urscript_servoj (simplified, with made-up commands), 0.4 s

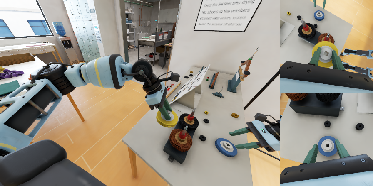R joints 102 48 -81 64 -63 79 -86, 591 -302 869, -6 57 -82, 99 12 1, 54. L joints 122 37 -86 106 -72 63 -20, 483 33 1025, 1 -57 -82, -100 -3 1, 34. Torso joints 405. Base. Camera 194 35 1325, 73 32 -60, 40 -92 0
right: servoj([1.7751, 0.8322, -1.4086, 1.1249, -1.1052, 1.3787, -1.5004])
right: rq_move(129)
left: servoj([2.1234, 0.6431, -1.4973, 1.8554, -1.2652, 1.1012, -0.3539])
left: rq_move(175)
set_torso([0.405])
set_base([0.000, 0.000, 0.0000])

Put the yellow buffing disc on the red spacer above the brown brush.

left: servoj([2.1272, 0.6135, -1.4756, 1.8173, -1.2326, 1.1265, -0.4026])
left: rq_move(202)
